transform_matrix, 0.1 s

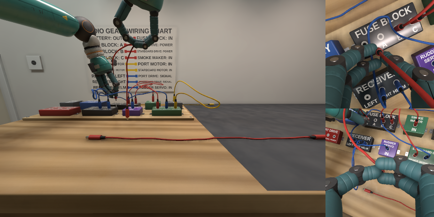R 533 79 230, 46 34 -82, 32 -92 -20, 0, tips 0 -7 129, 12 3 130, -12 3 131. L 671 216 86, 26 -23 -94, -48 -87 8, 0, tips 0 9 145, 12 -12 147, -12 -4 145. Base. Head 0 13. Camera 190 0 124, 98 0 -22, 0 -100 0
right matrix: 0.830 0.320 0.457 0.533 0.170 -0.925 0.340 0.079 0.532 -0.205 -0.822 0.230; gripper: 0.000; thumb: 0.000 -0.007 0.129; index: 0.012 0.003 0.130; middle: -0.012 0.003 0.131
left matrix: 0.839 -0.477 0.260 0.671 -0.426 -0.875 -0.229 0.216 0.337 0.082 -0.938 0.086; gripper: 0.000; thumb: 0.000 0.009 0.145; index: 0.012 -0.012 0.147; middle: -0.012 -0.004 0.145
base: 0.000 0.000 0.000
head: 0.000 0.219

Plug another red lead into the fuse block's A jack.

right thumb: 0.000 -0.003 0.126; index: 0.012 0.001 0.129; middle: -0.012 -0.001 0.128
left thumb: 0.000 0.004 0.143; index: 0.012 -0.005 0.145
